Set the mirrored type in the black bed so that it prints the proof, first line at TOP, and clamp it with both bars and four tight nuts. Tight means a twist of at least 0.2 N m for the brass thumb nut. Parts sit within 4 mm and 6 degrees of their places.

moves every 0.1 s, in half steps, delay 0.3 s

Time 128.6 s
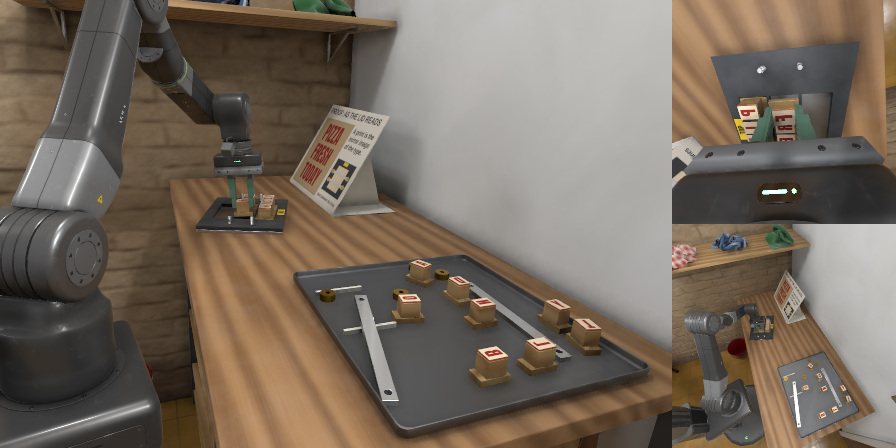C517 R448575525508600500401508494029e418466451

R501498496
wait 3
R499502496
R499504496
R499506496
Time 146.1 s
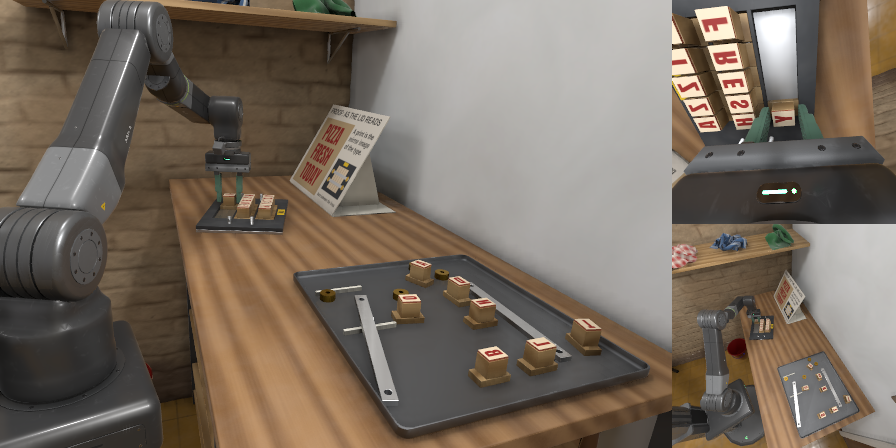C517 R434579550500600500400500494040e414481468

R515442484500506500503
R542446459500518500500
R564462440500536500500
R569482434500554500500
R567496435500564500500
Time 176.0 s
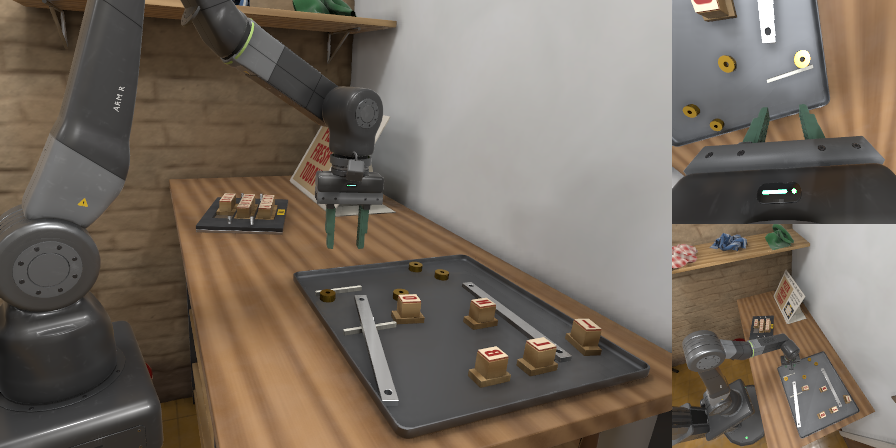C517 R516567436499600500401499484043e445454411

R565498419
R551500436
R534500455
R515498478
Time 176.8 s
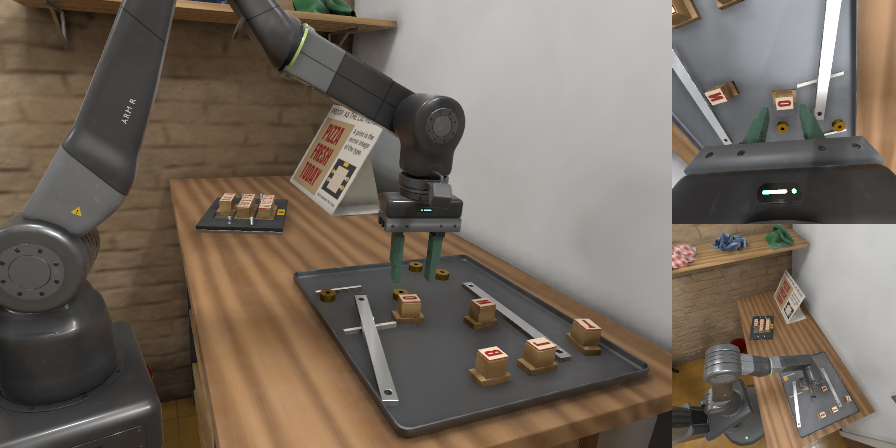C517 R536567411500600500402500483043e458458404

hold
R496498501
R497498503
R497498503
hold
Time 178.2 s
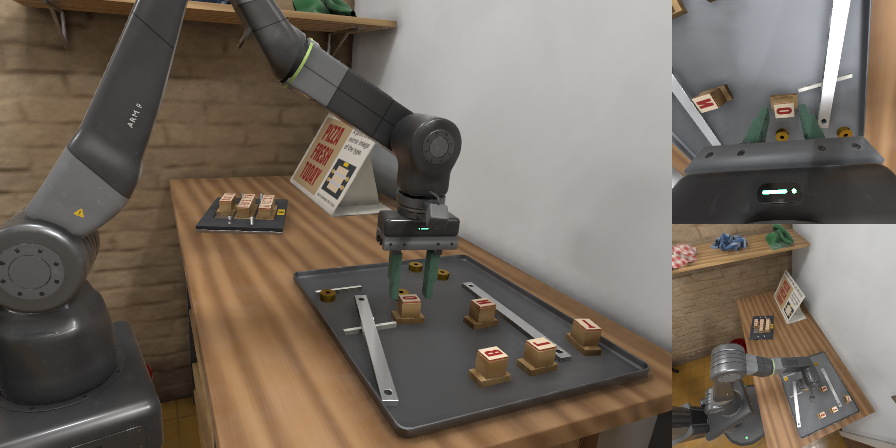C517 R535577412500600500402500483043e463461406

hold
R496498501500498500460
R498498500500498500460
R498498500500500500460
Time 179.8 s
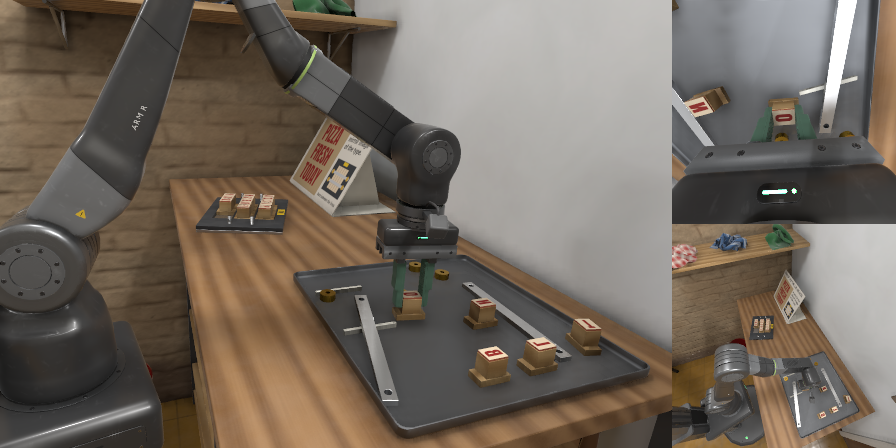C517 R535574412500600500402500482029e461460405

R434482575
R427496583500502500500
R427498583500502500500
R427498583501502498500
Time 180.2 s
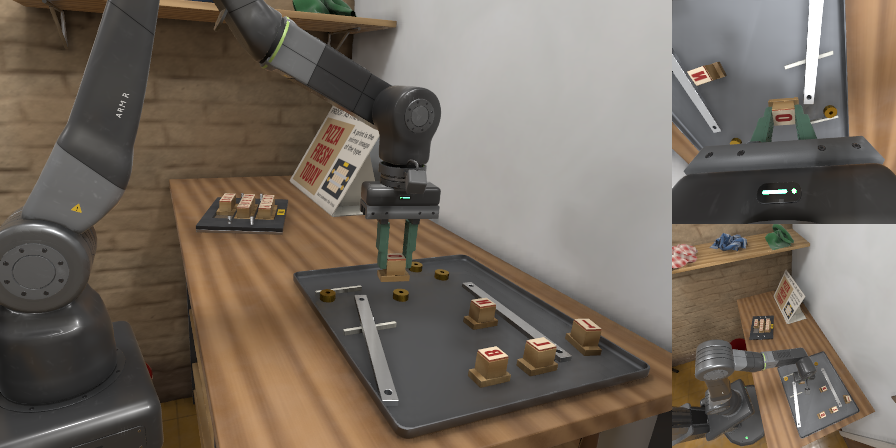C517 R525565423501600500401501483029e449455407

R427498583501504498500
R427500583
R427500583502502500500
R427500583502502500500
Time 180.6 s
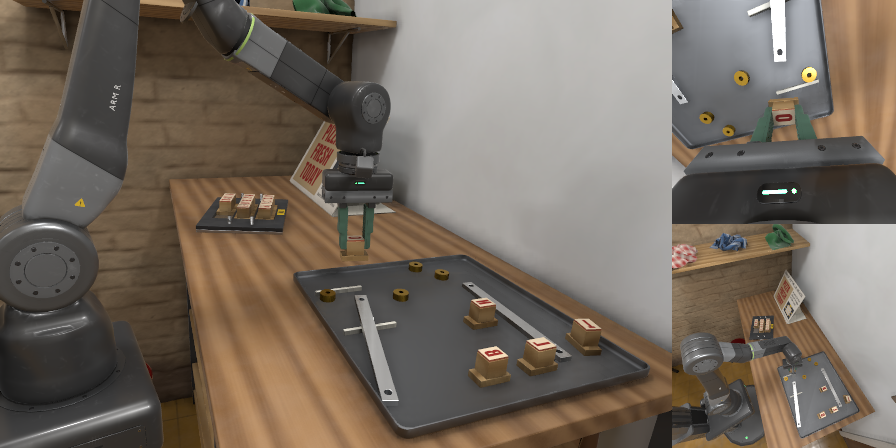C517 R510565441503600499401502485029e440453411

R429498583501504498500
R430500585
R428500585502502500500
R427500583502502500500
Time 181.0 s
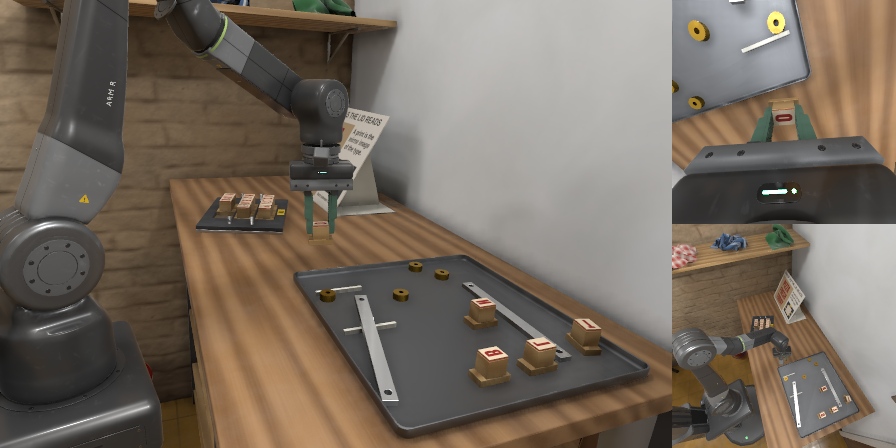C517 R495565459504600499401504487029e433452415

R429498583501502498500
R429498583501502498500
R429500583502504500500
R429500583
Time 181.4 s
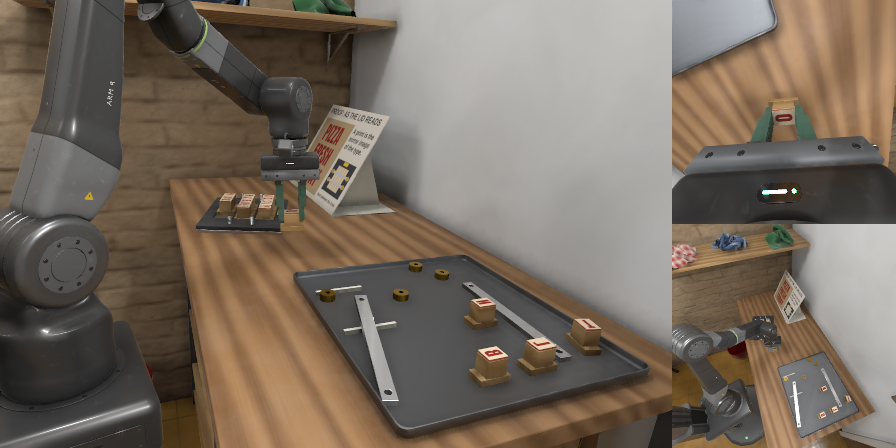C517 R480565477506600500401506489029e427452421

R429500583500502500500
R429500583500502498500
R429498583501502498500
R429498583502504500500
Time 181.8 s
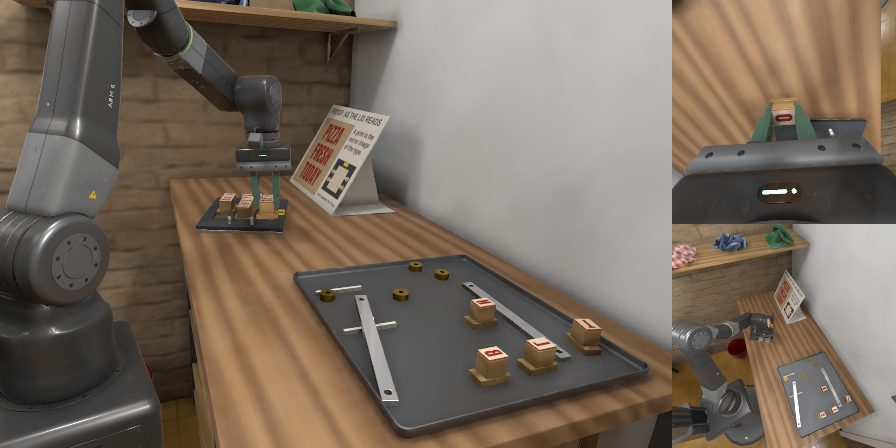C517 R464565495507600500401506491029e423455429

R429500583502504500500
R429500583
R430502578502502500500
R440520568
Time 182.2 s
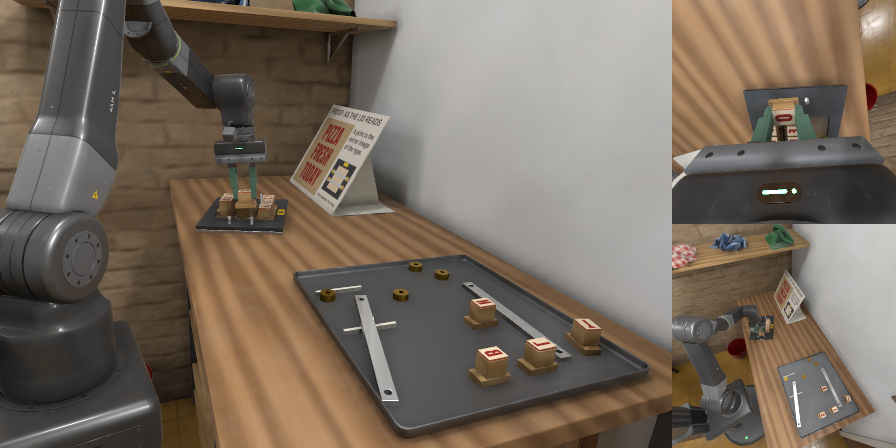C517 R449565514508600500401508493029e418459439

R451538555
R473546531
R490542511
R501524498
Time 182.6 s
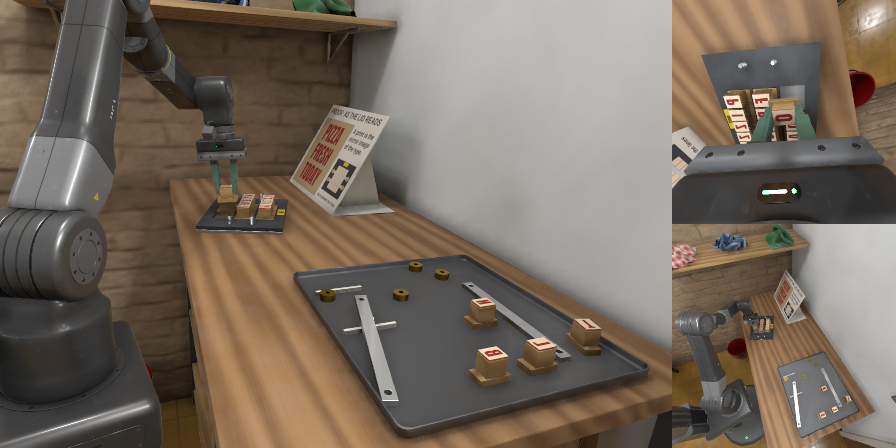C517 R436569529509600500401509494029e412465451

hold
hold
hold
hold
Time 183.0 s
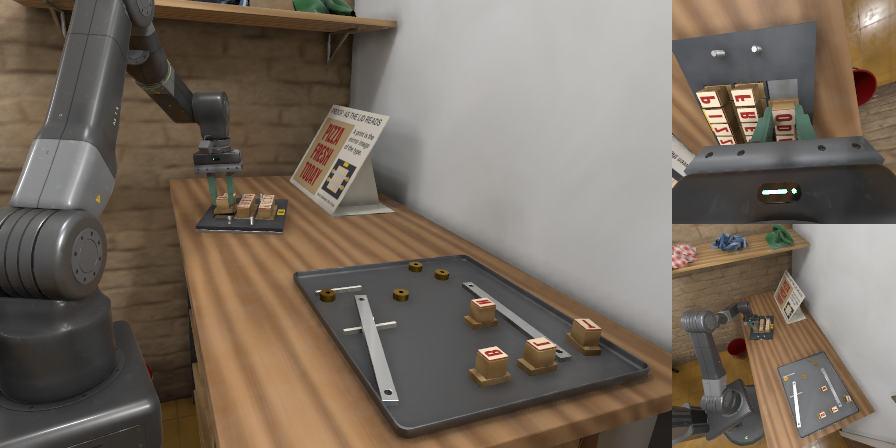C517 R435575531508600500401508494029e412468454

hold
R501498496
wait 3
R500500498
R500504500
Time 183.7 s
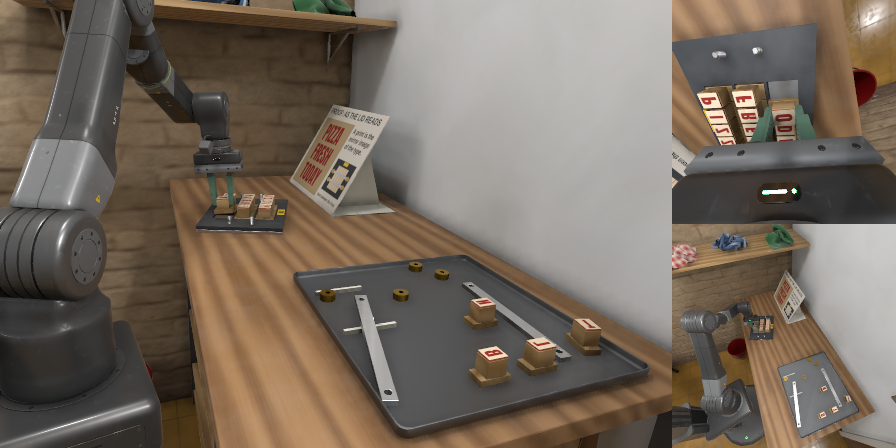C517 R435575530508600500401508494029e412468454

R500506500
R500506498
R499504496
R497502497
R498502499499500504500
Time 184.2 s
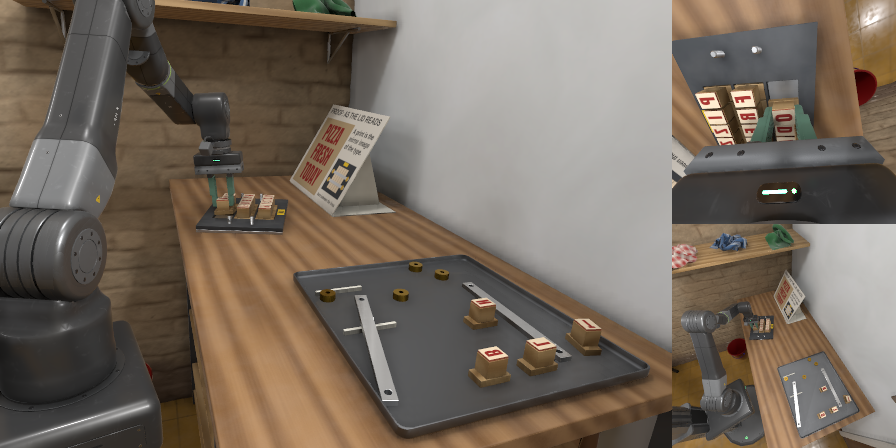C517 R435576531508600500401508494029e412468454

R500506498500500510500
R500508500499500513500
R500508500500500510500
R500504500499500506500
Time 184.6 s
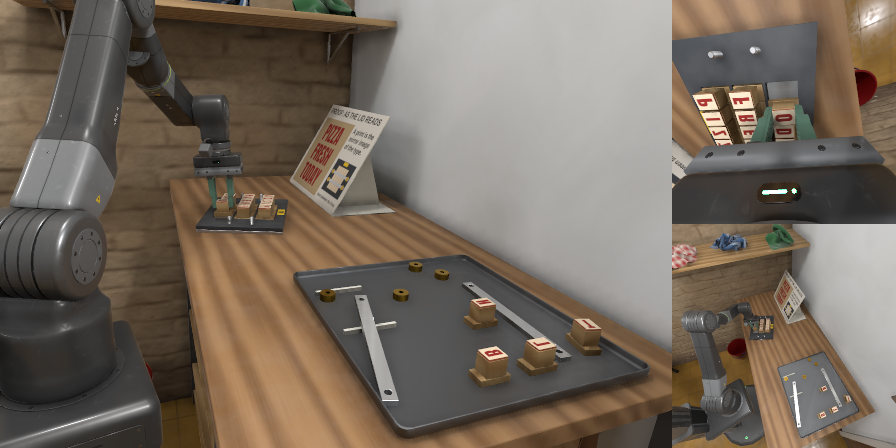C517 R435577530506600500400506494029e413469455

hold
hold
R500498498
hold
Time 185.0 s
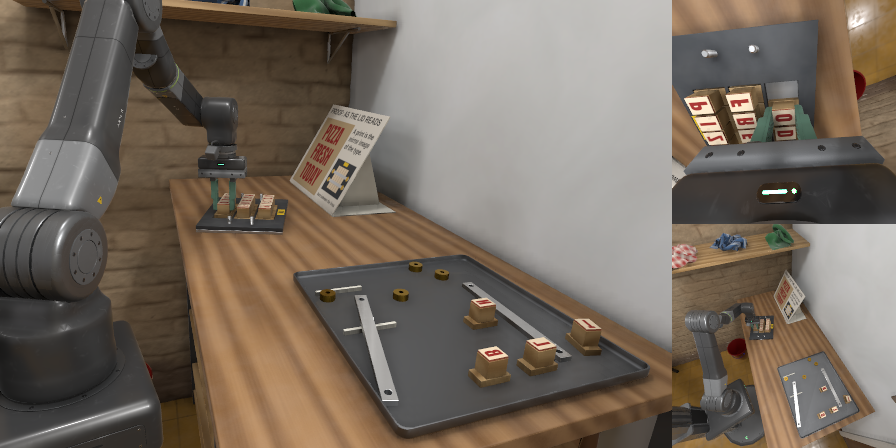C517 R435579531500600499400500494029e415470456

hold
hold
R500498498500500500511
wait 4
R500478498
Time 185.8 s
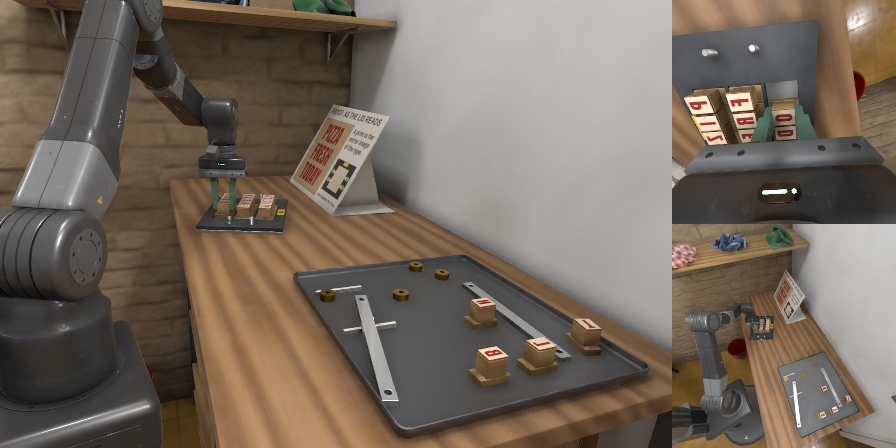C517 R435579531500600499400500494040e414470456

R501454496
R522444478502502500500
R551452455502504500503
R573470437500510500500
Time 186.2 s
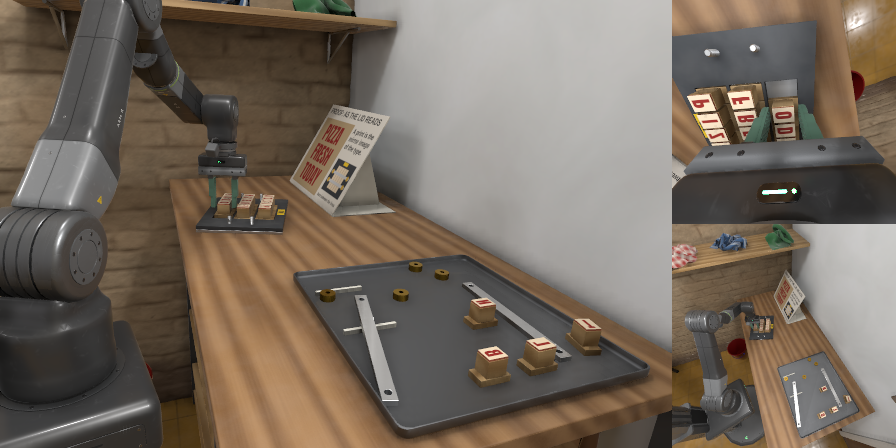C517 R436573530500600499400500494040e414468454

R584488429500516500500
R587498426500520500500
R589498425500524500500
R589498425498526500500
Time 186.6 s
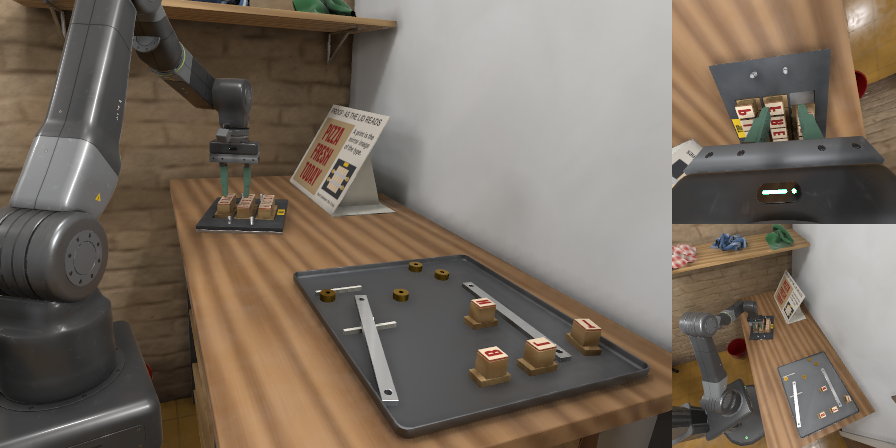C517 R449568519500600500400500501041e420462445

R587498426500526498500
R587498426500526498500
R587498426500526500500
R587498426500526500500
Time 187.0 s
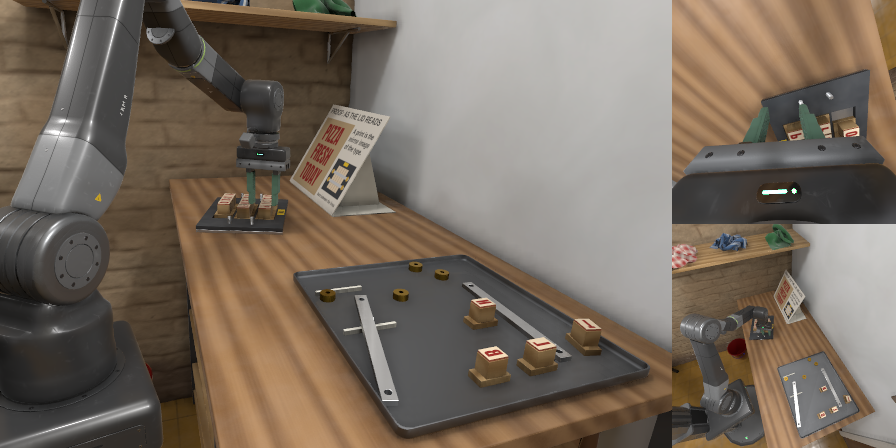C517 R470568502500600500402500522043e427459437

R587498426500526498500
R587498426500526498500
R587498426500526498500
R587498426498526500500
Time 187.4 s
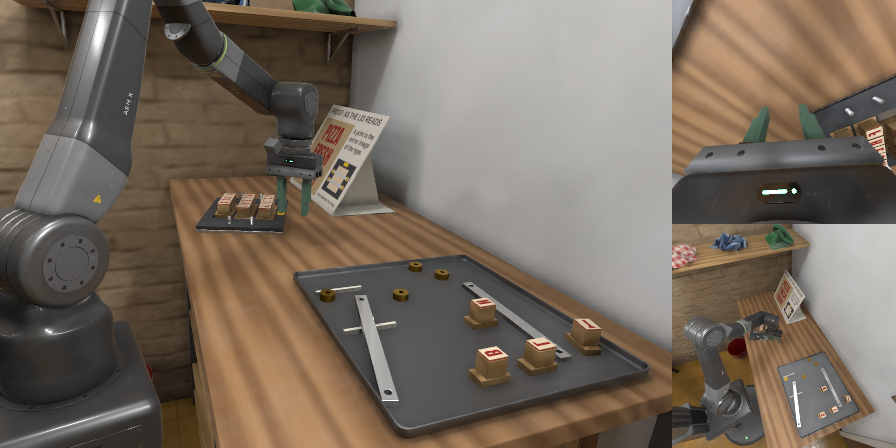C517 R489567486500600500409500540043e435458431

R587498426498526500500
R587500426500526498500
R587498426500526498500
R587498426500526498500
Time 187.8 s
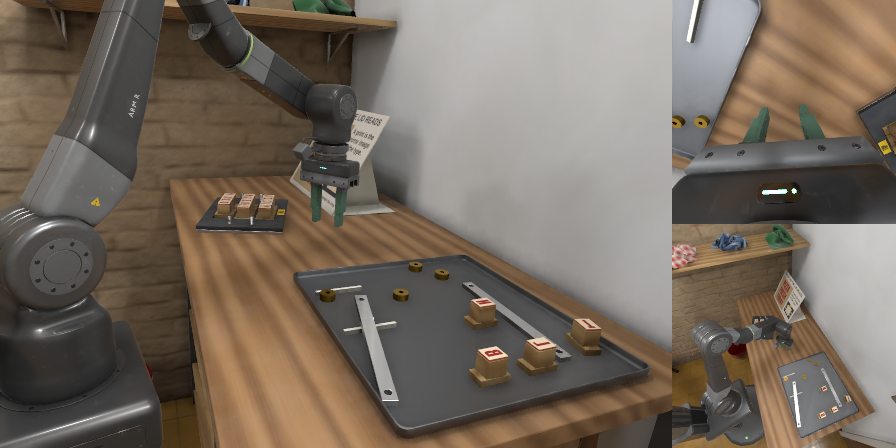C517 R506567473499600500417499555043e444459427

R587498426500526498500
R588498428500526500500
R585498426500526500500
R585500426500526498500
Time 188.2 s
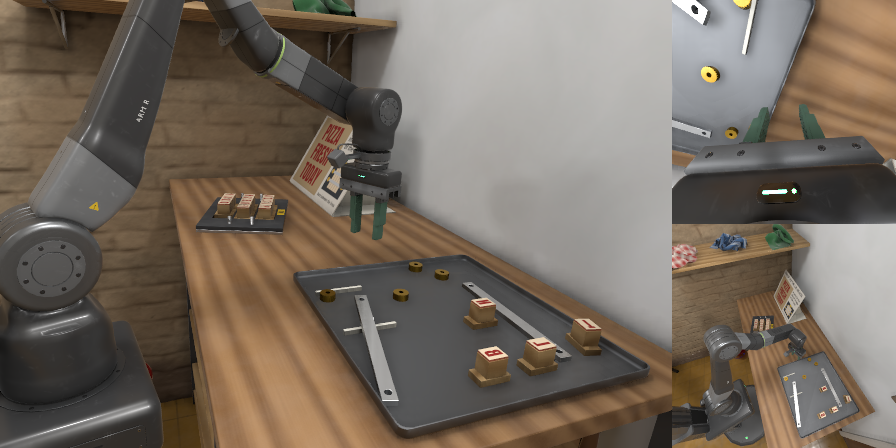C517 R525567457500600500429500570043e454461422

R585498426500526498500
R588498428500526498500
R588498428498528500500
R586498428498528500500
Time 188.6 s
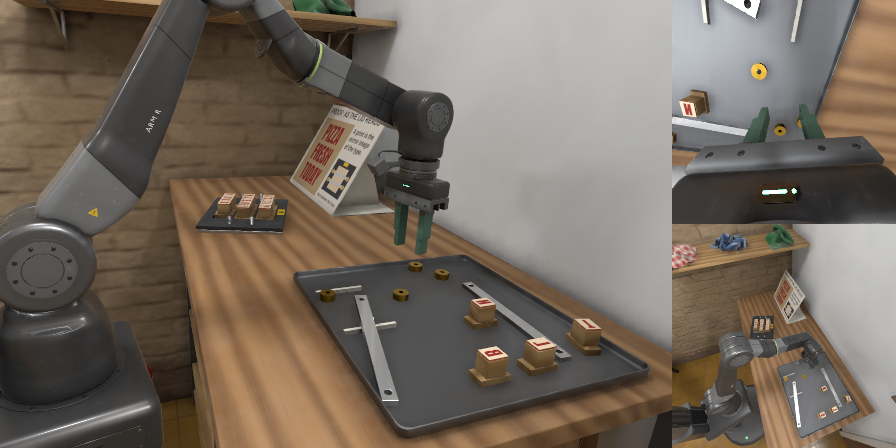C517 R544567441500600500444500583043e465466418

R586498428500526498500
R586498428500526498500
R585500426500526498500
R586500428500524498500
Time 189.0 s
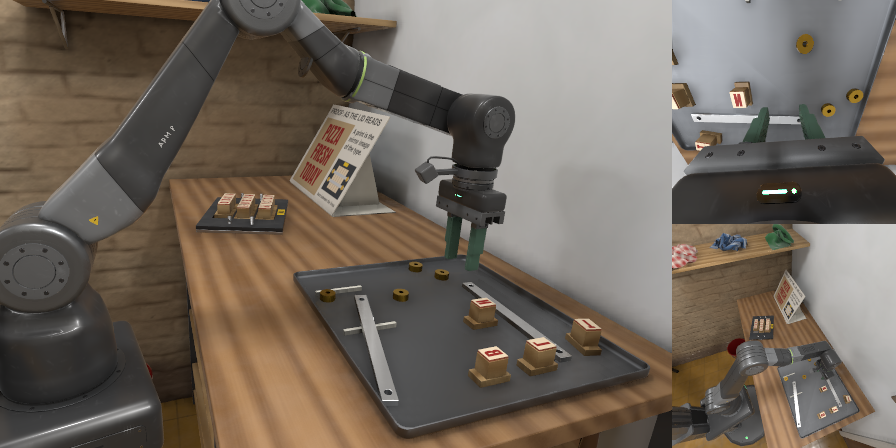C517 R565567424500600500464500593043e478473413

R586498428500522498500
R584498431500518500500
R580498431500514500500
R563500446500508498500
